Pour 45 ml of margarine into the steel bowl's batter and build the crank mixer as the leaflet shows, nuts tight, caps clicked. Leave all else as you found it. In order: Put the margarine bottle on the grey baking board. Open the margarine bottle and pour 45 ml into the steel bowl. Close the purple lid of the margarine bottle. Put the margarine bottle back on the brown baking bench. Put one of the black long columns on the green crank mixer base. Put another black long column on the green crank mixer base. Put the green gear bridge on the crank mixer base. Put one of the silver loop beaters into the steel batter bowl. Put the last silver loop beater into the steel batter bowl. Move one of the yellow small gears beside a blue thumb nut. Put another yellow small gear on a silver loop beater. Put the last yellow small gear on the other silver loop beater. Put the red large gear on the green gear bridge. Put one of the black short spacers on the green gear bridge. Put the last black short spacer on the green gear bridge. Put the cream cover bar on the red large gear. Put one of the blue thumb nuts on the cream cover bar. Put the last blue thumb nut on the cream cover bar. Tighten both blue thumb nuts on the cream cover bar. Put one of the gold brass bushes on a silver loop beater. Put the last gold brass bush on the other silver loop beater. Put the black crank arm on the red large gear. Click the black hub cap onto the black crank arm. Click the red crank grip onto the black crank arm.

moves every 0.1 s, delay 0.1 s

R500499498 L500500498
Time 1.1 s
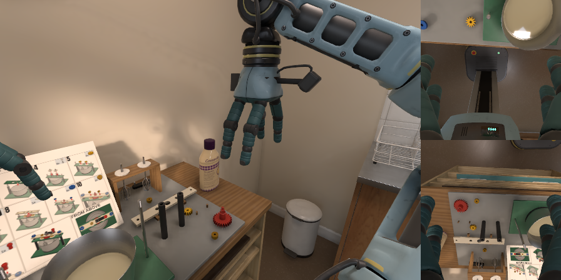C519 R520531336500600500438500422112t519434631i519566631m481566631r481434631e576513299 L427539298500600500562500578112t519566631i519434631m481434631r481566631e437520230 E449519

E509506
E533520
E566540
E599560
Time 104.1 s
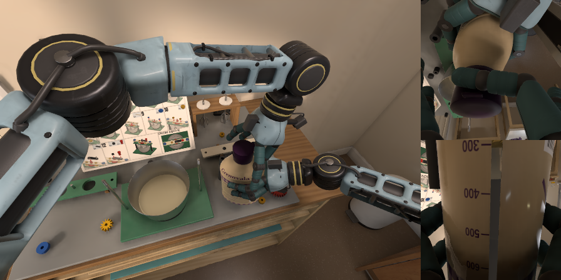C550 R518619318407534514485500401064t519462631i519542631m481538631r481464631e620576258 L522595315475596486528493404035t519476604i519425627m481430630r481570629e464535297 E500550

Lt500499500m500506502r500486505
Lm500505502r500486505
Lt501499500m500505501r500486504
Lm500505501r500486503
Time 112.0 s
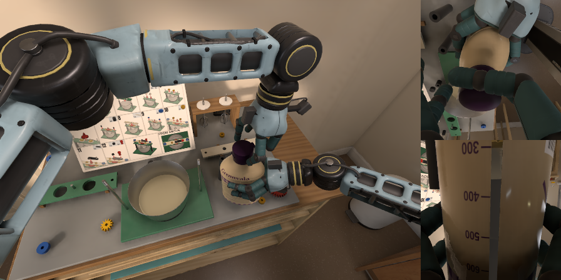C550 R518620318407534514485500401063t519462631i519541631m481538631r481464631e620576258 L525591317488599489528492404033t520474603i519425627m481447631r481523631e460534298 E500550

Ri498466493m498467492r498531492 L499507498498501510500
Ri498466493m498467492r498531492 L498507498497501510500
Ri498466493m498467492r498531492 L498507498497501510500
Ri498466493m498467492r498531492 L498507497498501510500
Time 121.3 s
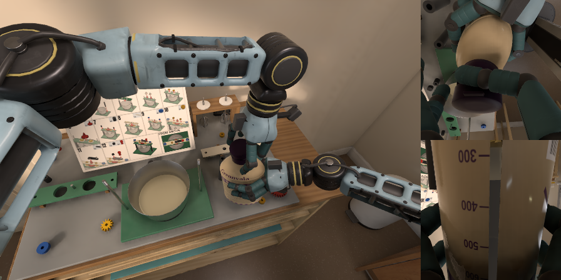C550 R518620318407534514485500401062t520462631i519541631m481538631r481463631e620576258 L521593316491599490528492404037t519478606i519425627m481439631r481545632e453534300 E500550

Rt499520496i499467493m499468491r499532491 Lt499495494m500491499r500520497
Ri499467493m499468491r499532491 Lm500491497r500516496
Ri499467494m499468492r499532492 Lt499499500m500492497r500513497
Ri499467494m499468492r499531492 Lt500501503r500511497
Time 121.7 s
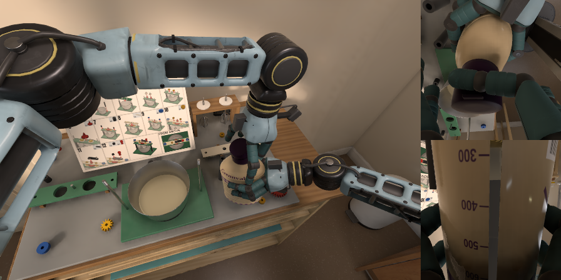C550 R518620318407534514485500401062t519462631i519541631m481538631r481464631e620576258 L521593315491599490528492404032t518473601i519425627m481429629r481565628e453534300 E500550

Ri499467494m499468492r499531492 Lt500502503r500508498
Ri499467494m499468492r499531492 Lt501503504
Ri499467494m499468492r499531492 Lt501504504
Ri499467494m499468492r499531492 Lt501504505
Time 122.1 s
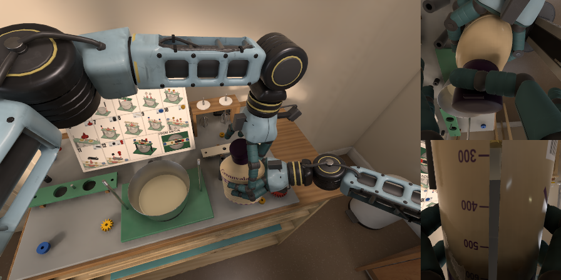C550 R518620318407534514485500401062t519462631i519540631m481538631r481464631e620576258 L521593316491599490528492404035t519476605i519425627m481426628r481575626e453534300 E500550

Ri499467494m499468492r499531492 Lt500503503
Ri499467494m499468492r499531492 L498498498t499500500
Ri499467494m499468492r499531492 L494493498501500497500t499497497
Ri499467494m499468492r499531492 L490488498502500495500t499494493
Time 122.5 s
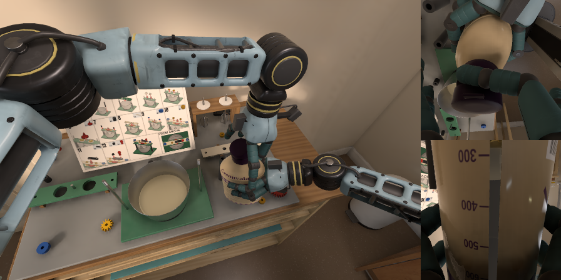C550 R518620318407534514485500401062t519462631i519540631m481538631r481464631e620576258 L521593315491599490528492404037t519478607i519425627m481426628r481575626e452533300 E500550

Ri499467494m499468492r499531492 L485485497502500494500t499494491
Ri499467493m499468492r499531492 L483484496502500494500t500497496
L481486494501500494500t501501502
L481488494501500495500t501503504e473493497
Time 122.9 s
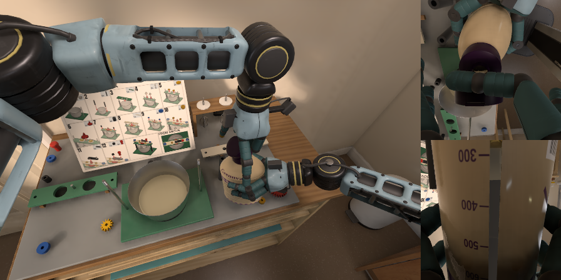C550 R518620318407534514485500401062t519462631i519540631m481537631r481464631e620576258 L517588315498600492527493404031t518472600i519425627m481426628r481575626e442531300 E500550

L479492493t500504505
L478495493t500505506
L478498493
L478501493t500500501
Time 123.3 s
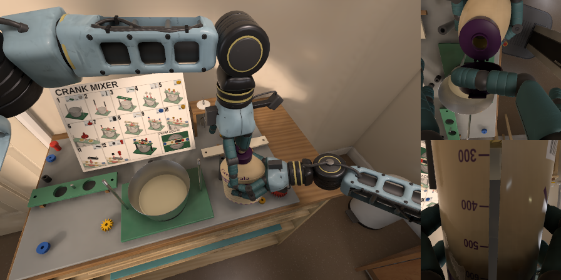C550 R518619318407534514485500401062t519462631i519540631m481537631r481464631e620576258 L509585313502600493527493404036t519478607i519425627m481426628r481575626e433529298 E500550

L479504493t500498498r500500501
L479507493
L481510493t500499498m500499499
L482512493
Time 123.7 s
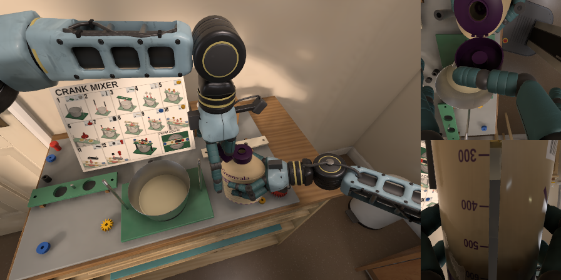C550 R518619318407534514485500401062t519462631i519540631m481537631r481464631e620576258 L502588310502600493527493404035t519476605i519425627m481425627r481576627e426530297 E500550

L485515493
L487516494
L490516495
L492515495
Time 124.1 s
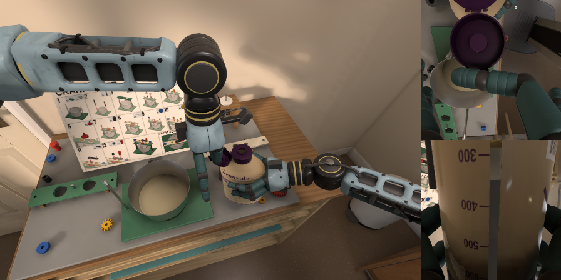C550 R519619318407534514485500401062t519462631i519540631m481537631r481464631e620576258 L497593309502600493527493404034t519476604i519425627m481425627r481576627e421533297 E500550

L495510496
hold
Lt500502504
Lt500503506
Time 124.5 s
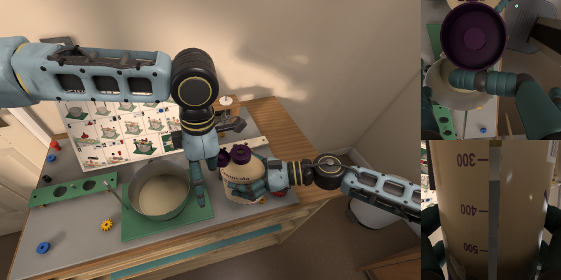C550 R519620318407535514485500401062t519462630i519540631m481538631r481464631e620576258 L496596308502600493527493404033t519474601i519425627m481425627r481576627e420533297 E500550

Lt500504508
L499500499t500506509e501497500
L497494499499499500500t500506510
Ri499468494m499468492r499531492 L495486499t500507509
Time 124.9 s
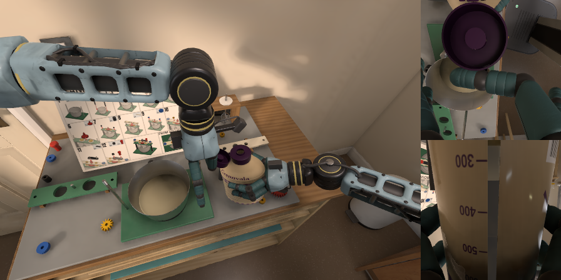C550 R519620318407535514485501401062t519462630i519540631m481538631r481464631e620576258 L496595308502600493528493404035t519476606i519425627m481425627r481576627e420532296 E500550

L496478500t500505506
L499471501t500502499
L503471502
L505475502
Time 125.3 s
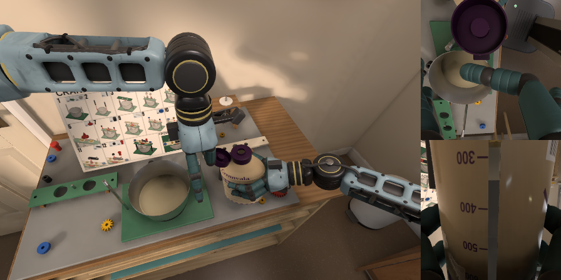C550 R518620318407534514485500401062t519462630i519540631m481538631r481464631e620576258 L496586309502600493528492404039t519480609i519425627m481425627r481576627e420530295 E500550

L504484502
hold
hold
hold
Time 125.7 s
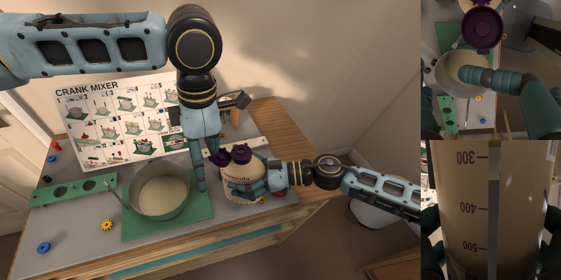C550 R518620318407534514485500401062t519462630i519540631m481538631r481464631e620576258 L497582310502600492528492404039t519480609i519425627m481425627r481576627e421528295 E500550

L485498500
R499496499 L472497502
R496485500501499500500 L456495505e465502485
R492470501502499500500 L447494507e459503480
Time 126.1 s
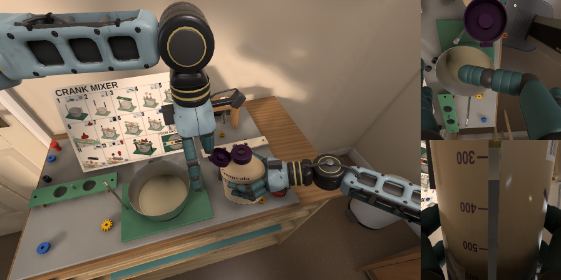C550 R518619318407534514485500401062t519462630i519540631m481538631r481464631e620576258 L491582310502600493528492404039t519480609i519425627m481425627r481576627e414529292 E500550

R488456502504498500500 L442493507e458505477
R487445503505498500500 L441493507e459508475
R486440504505498500500 L441493507e462508473
R484439504505498501500 L442494508
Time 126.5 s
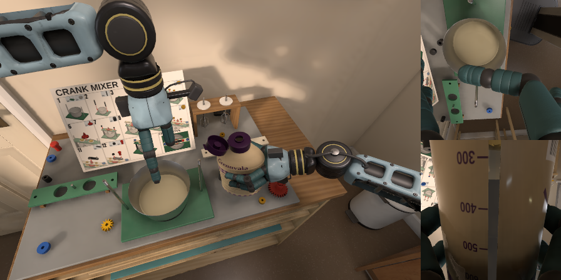C550 R515603319407533514487505401062t519462630i519540631m481538631r481464631e622570261 L471579313503600493528492404039t519480609i519425627m481425627r481576627e399531283 E500550

R479442506508496502500 L442494508
R473447508511494502500 L442494508
R466459511515493503500 L442493508
R460472513517492504500 L445494507
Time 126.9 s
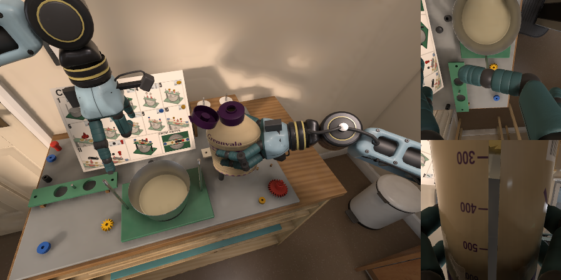C550 R505582323405529511493517402062t519462630i519540631m481538631r481464631e618568270 L448577317503600493528492404039t519480609i519425627m481425627r481576627e388535273 E500550

R458485514519491504500 L454495506
R458494514519491504500 L465496504
R459498513520492504500 L479497502
R459500513520492504500
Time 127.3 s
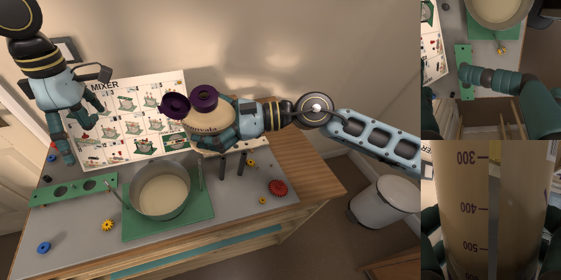C550 R487574330403522508502539408062t519462630i519540631m481538631r481464631e603570281 L431572321503600492527492404039t519480609i519425627m481425627r481576627e380535270 E500550

R459500513520492504500
R459501514520491504500
R459504514520491504500
R459510514520492504500
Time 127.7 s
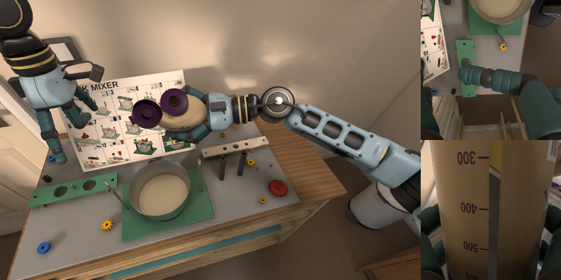C550 R473579334401516501509561421062t519462630i519540631m481538631r481464631e589581288 L432576320502600492526492404039t519480609i519425627m481425627r481576627e381539269 E500550

R460523513518493503500
R463536512517493503500
R470548510513495502500
R477555507510496502500
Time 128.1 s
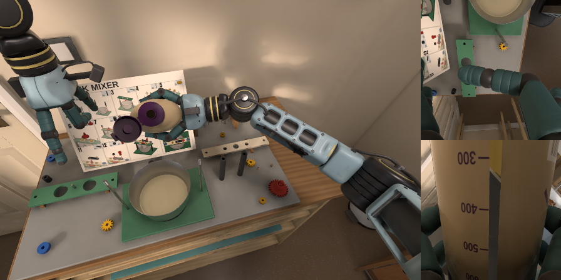C550 R462586338401513495514575435062t519462630i519540631m481538631r481464631e573588291 L433575320502600492527492404039t519480609i519425627m481425627r481576627e383537268 E500550

R482558505508498501500
R485557504508498501500
R489545505509499502500
R493529505512499503500
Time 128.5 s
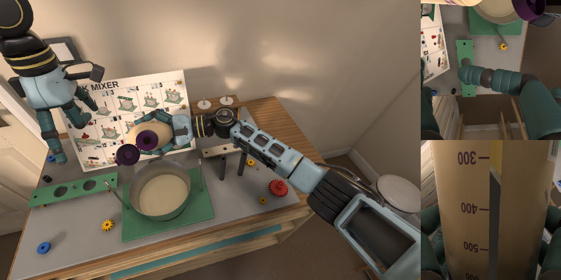C550 R455606341401512492514581443062t519463630i519540631m481538631r481464631e560594288 L434575320502600492527492404039t519480609i519425627m481425627r481576627e383537268 E500550

R496514505513500503500
R499504505514501503500
R500500504513501503500
R501498504513501503500
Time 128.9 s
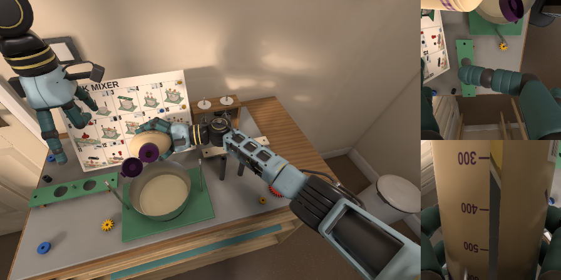C550 R453611343401509493511589456062t519463630i519540631m481538631r481464631e555595287 L434575320502600492527492404039t519480609i519425627m481425627r481576627e383537268 E500550

R500498503513500503500
R500497503513500503500
R500497502513500503500
R500497501514500503500
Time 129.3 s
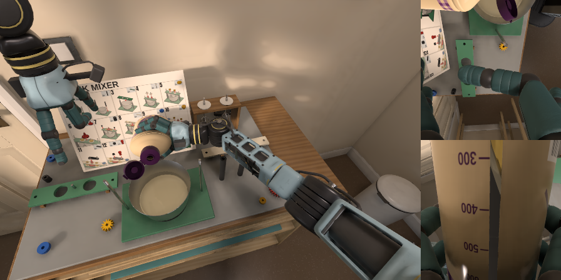C550 R453611345400506494507595471062t519463630i519540631m481538631r481464631e552595287 L434575320502600492527492404039t519480609i519425627m481425627r481576627e383537268 E500550

R500497501514500503500
R501497500513500503500
R501498500512501503500
R501498500511501503500
